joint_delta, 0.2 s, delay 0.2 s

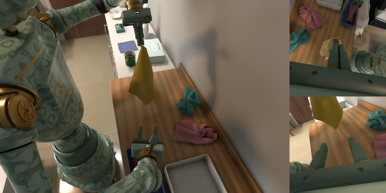R joints 13 48 -7 102 137 -80 -47, 443 -232 165, 23 92 -32, 97 -24 -1, 49. L joints 97 33 -63 98 137 -97 13, 468 39 398, 4 -62 -78, -100 -7 1, 2. Torso joints 357. Base. Camera 371 -551 767, 12 63 -77, 98 -20 -1

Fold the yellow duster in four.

L500500500500500500499499 B500500500
